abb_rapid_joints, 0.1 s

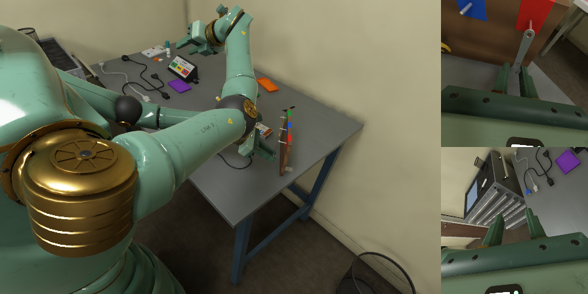R joints 78 -5 -48 58 -110 87 -37, 528 171 347, -16 86 -49, 82 -17 -55, 40. L joints 50 -11 -53 47 -142 34 -30, 594 -170 60, 48 -68 -55, -82 -57 0, 19. Torso joints 354. Base. Camera 46 -457 660, 52 50 -69, 70 -71 1
T_ROB_R: MoveAbsJ [77.9,-5.2,-47.9,57.6,-110.3,87.2,-36.8], vmax, fine, tool0;
T_ROB_R: g_MoveTo 39.9;
T_ROB_L: MoveAbsJ [50.4,-10.5,-53.4,47.0,-142.5,33.9,-29.7], vmax, fine, tool0;
T_ROB_L: g_MoveTo 19.3;
Set_torso [354.4];
Set_base [0.0,0.0,0.0];

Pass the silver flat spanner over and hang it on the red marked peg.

T_ROB_L: MoveAbsJ [51.0,-11.5,-53.3,44.9,-141.2,33.1,-30.8], vmax, fine, tool0;
T_ROB_L: g_MoveTo 0.2;
Set_base [0.0,-0.1,0.0];
